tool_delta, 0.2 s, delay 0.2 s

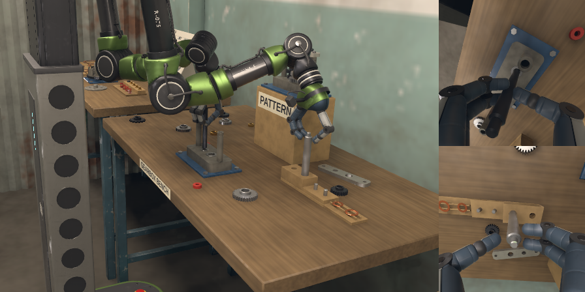R 246 393 1214, 0 100 0, -60 0 80, 28, tips 0 -23 130, 12 22 130, -12 22 130. L -27 417 1408, -13 98 -14, 64 19 74, 3, tips 0 9 128, 12 -12 130, -12 -11 130. Base. Camera 529, 1 32 95, 100 -3 0

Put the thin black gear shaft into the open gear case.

R500500543500500500501t500499500i500500500m500500500 L500503516500500500498t500492496i500508496m500507496 B500500500
